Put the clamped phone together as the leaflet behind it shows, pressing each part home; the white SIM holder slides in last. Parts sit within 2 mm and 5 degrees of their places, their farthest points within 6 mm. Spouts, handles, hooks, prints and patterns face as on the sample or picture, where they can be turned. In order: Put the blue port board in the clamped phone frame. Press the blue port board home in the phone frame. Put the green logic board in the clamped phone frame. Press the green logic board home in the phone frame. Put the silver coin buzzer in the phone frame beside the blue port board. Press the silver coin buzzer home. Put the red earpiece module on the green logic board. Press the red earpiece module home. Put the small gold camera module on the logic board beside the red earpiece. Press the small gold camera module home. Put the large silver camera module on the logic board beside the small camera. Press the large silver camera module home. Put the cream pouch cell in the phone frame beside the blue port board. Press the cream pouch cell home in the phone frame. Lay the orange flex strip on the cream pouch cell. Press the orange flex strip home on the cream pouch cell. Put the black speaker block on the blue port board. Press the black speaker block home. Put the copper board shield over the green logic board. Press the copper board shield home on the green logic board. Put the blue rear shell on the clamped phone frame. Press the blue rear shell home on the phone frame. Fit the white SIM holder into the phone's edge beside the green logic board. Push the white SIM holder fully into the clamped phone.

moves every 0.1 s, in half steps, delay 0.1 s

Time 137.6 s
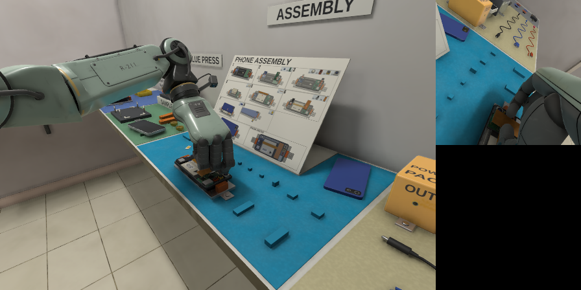C526 R493571357501600500553500415005t522537629i525571631m508553582r487550572e423514310

hold
hold
R500504500
R502508498
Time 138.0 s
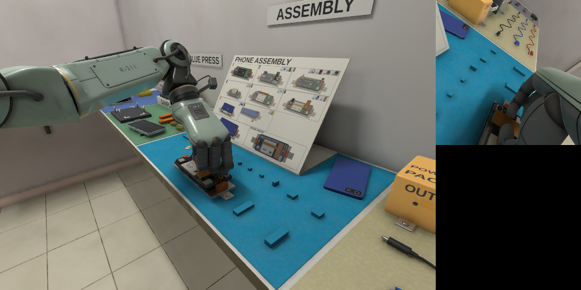C526 R493571357500600500553500415005t522537629i525571631m508553582r487550572e423514310

R502508498
R500508498
hold
R500502500
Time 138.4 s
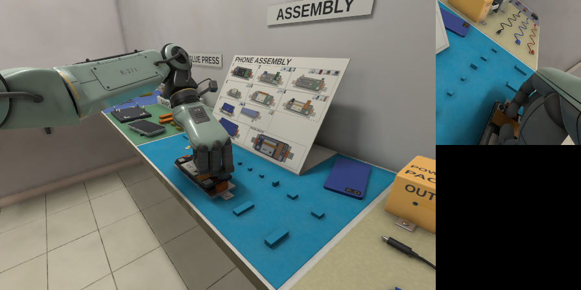C526 R493573356500600500553500415005t522537629i525571631m508553582r487550572e423514310

hold
hold
Rt500502499i500498499
Rt500500499i500499500
Rt500499500i500501500
